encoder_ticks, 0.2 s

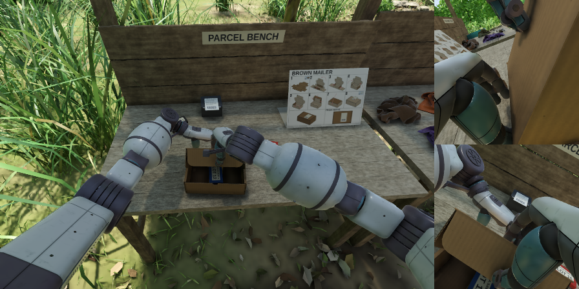R joints 47 34 -59 114 17 -71 61, 639 0 174, 14 17 -98, 98 13 16, 50, tips 22 23 154, 30 93 155, 6 93 154. L joints 54 11 -31 42 88 -82 -77, 744 25 48, -22 -35 -91, -11 94 -34, 56, tips 21 -20 153, 30 -96 154, 6 -96 154. Torso joints 564. Base. Head 0 46. Camera 113 0 766, 70 0 -72, 0 -100 0
2588,2433,1378,3350,2244,1237,2743,50,22,23,154,30,93,155,6,93,154,2667,2172,1692,2531,3053,1112,1169,56,21,-20,153,30,-96,154,6,-96,154,564,0,0,2048,2048,2569

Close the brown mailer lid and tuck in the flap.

2523,2444,1361,3376,2069,1298,2786,49,22,24,154,30,93,154,6,92,154,2668,2171,1692,2529,3053,1112,1169,55,22,-20,153,30,-96,155,6,-96,154,564,0,0,2048,2047,2569
